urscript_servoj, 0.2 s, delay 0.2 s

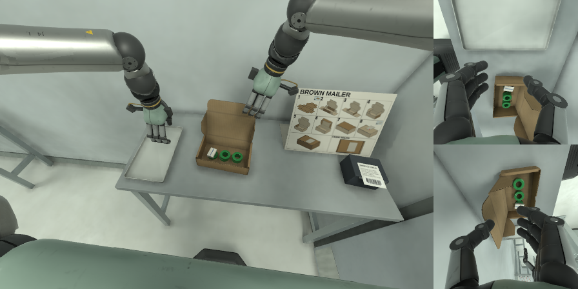R joints 118 21 -112 84 -66 27 -14, 617 -62 285, 9 23 -97, -99 16 -6, 40, tips 0 -30 145, 23 28 147, 0 28 146, -23 28 147. L joints 119 45 -121 109 -70 9 -32, 544 255 198, 14 0 -99, 99 -7 14, 64, tips 0 42 145, 23 -40 147, 0 -40 146, -23 -40 146. Torso joints 743. Base. Camera 131 10 663, 62 7 -78, 12 -99 0
servoj([2.0515, 0.3728, -1.9489, 1.4704, -1.1473, 0.4778, -0.2463]) # right
rq_move(173) # right
set_thumb([0.000, -0.030, 0.145]) # right
set_index([0.023, 0.028, 0.147]) # right
set_middle([0.000, 0.028, 0.146]) # right
set_ring([-0.023, 0.028, 0.147]) # right
servoj([2.0739, 0.7805, -2.1126, 1.9035, -1.2210, 0.1487, -0.5610]) # left
rq_move(126) # left
set_thumb([0.000, 0.042, 0.145]) # left
set_index([0.023, -0.040, 0.147]) # left
set_middle([0.000, -0.040, 0.146]) # left
set_ring([-0.023, -0.040, 0.146]) # left
set_torso([0.743])
set_base([0.000, 0.000, 0.0000])

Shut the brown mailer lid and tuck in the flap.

servoj([1.9668, 0.1591, -1.9505, 1.0638, -1.0845, 0.6337, -0.3356]) # right
set_index([0.023, 0.028, 0.146]) # right
servoj([2.0755, 0.7804, -2.1113, 1.9075, -1.2223, 0.1485, -0.5572]) # left
set_base([0.000, 0.000, 0.0004])
